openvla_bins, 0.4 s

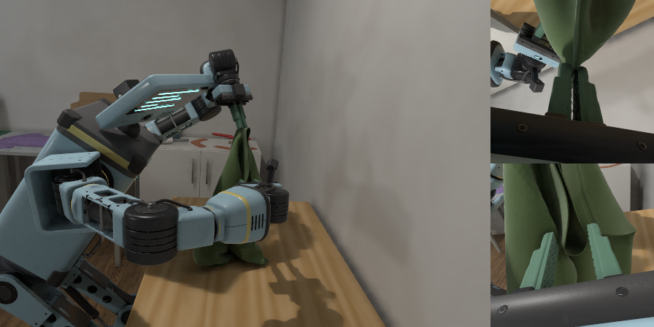R 11 58 1065, -27 -19 94, 96 -1 27, 32. L -11 -113 1092, 28 94 -18, 78 -12 62, 4. Base. Camera 1370, 6 -96 -26

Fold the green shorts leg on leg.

124 125 139 128 122 126 75 128 128 128 128 128 128 13 128 128 128
